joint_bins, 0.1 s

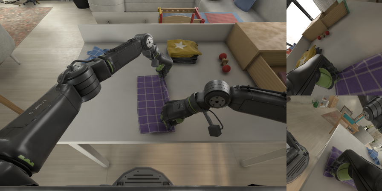R joints 64 58 -84 128 82 -50 -22, 318 -106 873, 1 1 -100, 5 100 1, 0, tips 16 39 125, 22 52 126, 4 47 125, -13 47 122, -27 49 109. L joints 74 -4 -74 38 90 -57 -42, 595 -106 873, 1 0 -100, -26 96 0, 0, tips 17 -34 123, 22 -48 125, 4 -44 124, -12 -47 122, -27 -49 110. Torso joints 418. Base. Head 0 54. Camera 97 -2 1377, 59 0 -81, 0 -100 0

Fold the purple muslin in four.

128 129 128 128 129 128 127 0 128 128 128 128 128 128 128 128 128 128 128 128 128 128 128 129 127 126 126 131 129 127 0 128 128 128 128 128 128 128 128 128 128 128 128 128 128 128 128 128 128 128 128 128
